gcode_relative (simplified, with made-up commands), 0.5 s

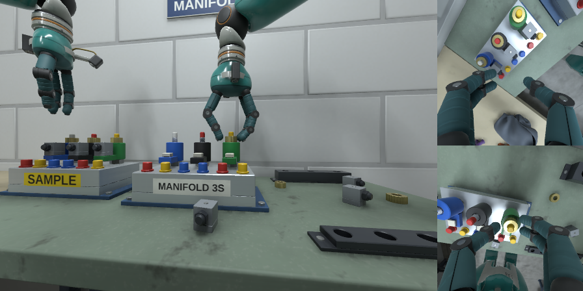R 504 16 130, 0 1 -100, 24 -97 -1, 31, tips 0 -25 145, 12 24 146, -12 24 147. L 463 397 194, 1 0 -100, -77 -63 -1, 45, tips 0 31 145, 12 -31 147, -12 -31 146. Base. Head 6 0. Camera 183 9 105, 99 10 0, 10 -99 0

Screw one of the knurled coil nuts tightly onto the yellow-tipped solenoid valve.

T1 G91 G1 X-0.5 Y0.2 Z0.0 A0.0 B0.0 C22.0 S30.8
T1 M100 (thumb) 0.0 1.5 0.0
T1 M100 (index) 0.0 -1.8 -0.2
T2 G91 G1 X0.0 Y0.0 Z0.0 A0.0 B0.0 C0.0 S45.4
